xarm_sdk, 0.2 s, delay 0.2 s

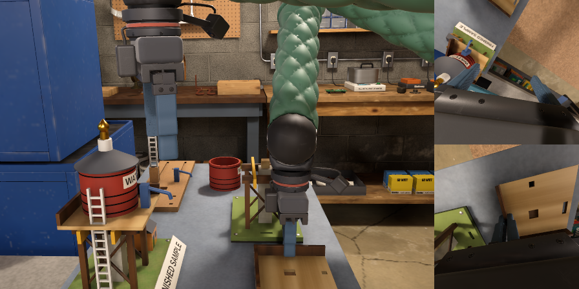R 616 -278 37, 0 1 -100, 33 94 1, 5. L 858 -160 298, 0 0 -100, 0 100 0, 110. Base. Camera 922 327 416, -26 -93 -26, -96 28 -2
right.set_servo_cartesian([616.4, -278.1, 36.8, 179.6, -0.1, 160.7])
right.set_gripper_position(40)
left.set_servo_cartesian([858.0, -160.0, 298.0, 179.9, -0.1, -180.0])
left.set_gripper_position(850)
base.move(0.0, 0.0, 0.0)

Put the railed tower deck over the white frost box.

right.set_servo_cartesian([612.7, -296.6, 92.2, 179.6, -0.1, 160.7])
right.set_gripper_position(1)
left.set_servo_cartesian([858.0, -159.9, 298.0, 179.9, -0.2, -179.9])
